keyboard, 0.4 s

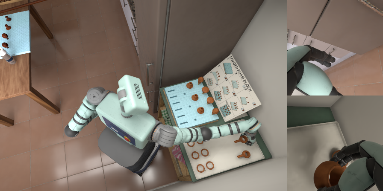R 650 1291 255, -22 97 11, 59 22 -77, 44, tips 13 11 104, 21 67 106, 5 68 105. L -400 1523 604, -14 94 31, -62 16 -77, 81, tips 13 10 103, 18 -89 104, 3 -90 105. Base. Camera 2216, -3 91 42, 100 3 0

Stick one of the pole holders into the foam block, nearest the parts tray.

R> a7 r20 w6 i1 l4 x14
